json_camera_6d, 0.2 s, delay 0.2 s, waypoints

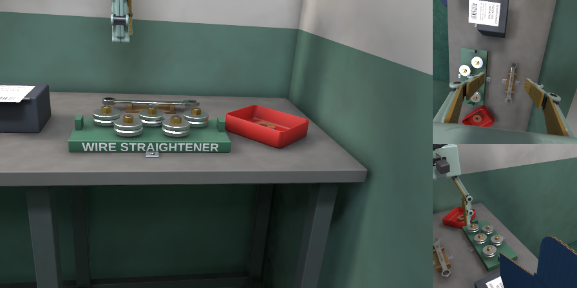R -204 -248 879, -6 93 37, -15 -37 92, 120. Camera 307, 7 -92 -37
{"arm": {"position": [-0.204, -0.248, 0.879], "rotation": [-0.987, -0.004, -0.159, -0.146, -0.373, 0.916], "gripper": 0.120}}

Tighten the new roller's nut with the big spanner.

{"done": true}
